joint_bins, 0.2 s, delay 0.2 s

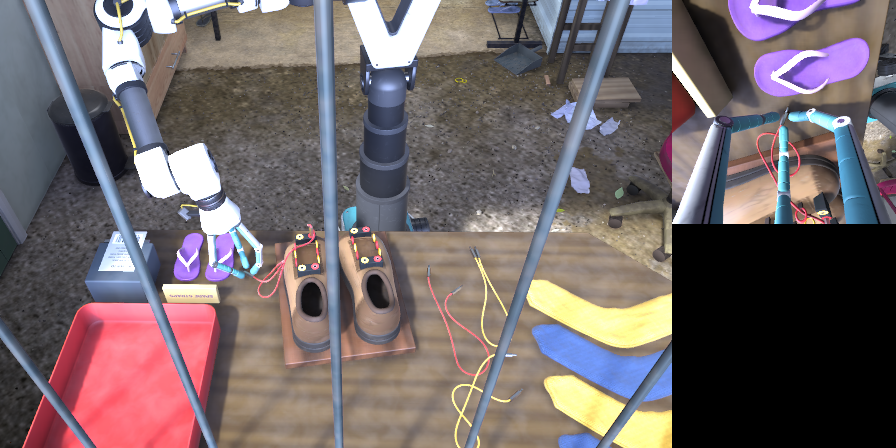R joints 86 81 -113 96 -82 54 63, 438 -404 821, 9 20 -98, -60 79 11, 17, tips 0 -14 200, 13 8 199, -13 7 200. Torso joints 399. Base. Camera 1298 -305 1835, -69 8 -72, 14 99 -2

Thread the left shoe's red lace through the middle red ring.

131 116 129 130 111 143 190 24 128 128 128 128 128 128 128 128 128 128 128 128 128
